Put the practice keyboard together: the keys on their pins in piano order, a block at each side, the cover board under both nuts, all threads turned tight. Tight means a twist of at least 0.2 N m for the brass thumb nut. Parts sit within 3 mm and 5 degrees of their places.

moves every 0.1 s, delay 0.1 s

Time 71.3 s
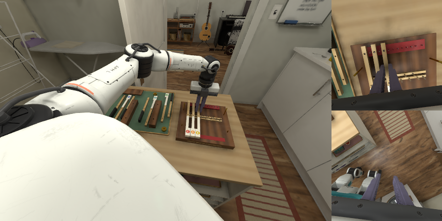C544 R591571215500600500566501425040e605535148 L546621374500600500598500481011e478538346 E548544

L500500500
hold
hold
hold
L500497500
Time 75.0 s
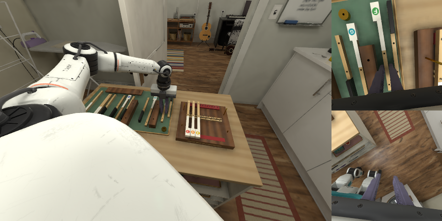C544 R591571215500600500566501425040e605535148 L497628380500600500599500484015e434538346 E548544

hold
hold
L500499500
L500494500
L500486500
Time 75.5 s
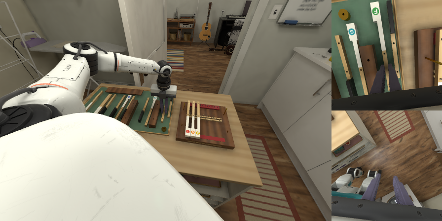C544 R591571215500600500566501425040e605535148 L497628380500600500599500484011e433537346 E548544

L500475500
L500464500
L501456499500502500500
L503455499500506500500
L510467499500516500500e508488502
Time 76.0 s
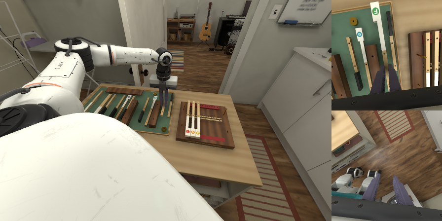C544 R591571215500600500566501425040e605535148 L497612380500600500599500483011e431534345 E548544

L517481498500527501500
L519491498500533501500
L520497498500534500500
L520500498500534499500
L520501498500535499500
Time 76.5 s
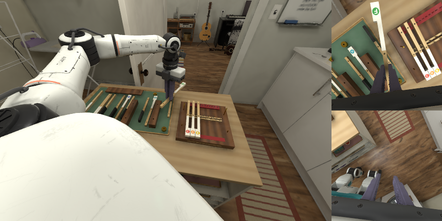C544 R591571215500600500566501425040e605535148 L505602379500600500579500438011e437530347 E548544

L520500498500535500500
L520500498501534500500
L520500497501535500500e517498502
L520500498500535500500e517496501
L520500498500534500500
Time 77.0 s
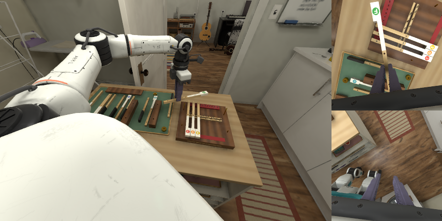C544 R591571215500600500566500425040e605535148 L518602377500600501516501401011e449529349 E548544

L520500498500534500500
L520500498500535500500
L520500498500535499500
L519499498500535499500
L519499498500535500500
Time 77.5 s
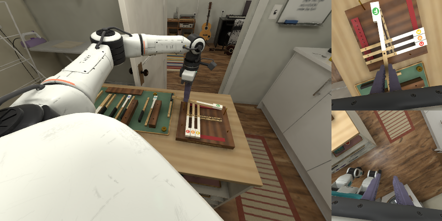C544 R591571215500600500566501425040e605535148 L527602376500600500458500409011e457530349 E548544

L520500497501535500500
L520500497501534500500
L520500498500534500500
L520500498500535500500
L520500498500535500500
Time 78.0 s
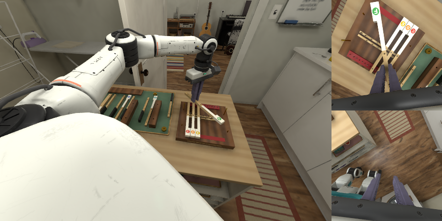C544 R591571215500600500566500425040e605535148 L540602374500600500408500461011e471531347 E548544

L519501498500534500500e520499495
L518508498501531500500e518500495
L515515499501525499500
L508522499500515500500
L503524500
